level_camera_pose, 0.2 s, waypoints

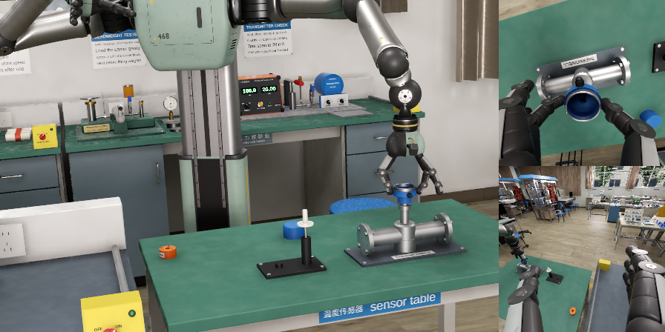R -368 9 1824, 50 29 -81, -84 -7 -54, 126, tips 0 -75 145, 23 74 147, 0 74 147, -23 74 147. L 360 469 1700, 0 100 1, -100 0 6, 52, tips 0 37 145, 23 -78 145, 0 -32 147, -23 -86 142. Base. Camera 1437, -1 23 97, 100 5 0
R408502706550529419416493446126t500500500i500500500m500500500r500500500 L590617675500600501400500506052t500500500i500500500m500500500r500500500 B500500500

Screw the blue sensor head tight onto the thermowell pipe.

L590616675500600500400500499052m500499500r500499499
